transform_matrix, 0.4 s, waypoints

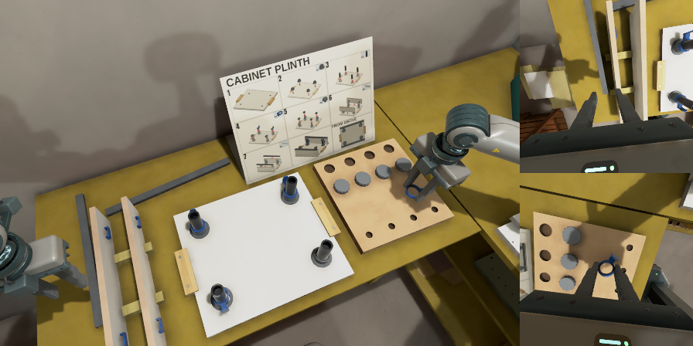R 481 -416 78, 0 -1 -100, -100 -3 0, 38. L 532 422 169, 0 0 -100, 0 -100 0, 44. Base. Camera 245 114 817, 50 -19 -84, -37 -93 -1
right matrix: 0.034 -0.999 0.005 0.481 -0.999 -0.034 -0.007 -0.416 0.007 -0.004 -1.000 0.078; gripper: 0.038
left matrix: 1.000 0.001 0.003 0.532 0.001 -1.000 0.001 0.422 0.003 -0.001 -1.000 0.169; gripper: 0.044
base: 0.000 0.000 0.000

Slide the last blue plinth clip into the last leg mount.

right matrix: -0.441 -0.898 0.002 0.460 -0.898 0.441 -0.005 -0.302 0.003 -0.004 -1.000 0.107; gripper: 0.028
left matrix: 1.000 0.001 0.003 0.532 0.001 -1.000 0.000 0.422 0.003 0.000 -1.000 0.169
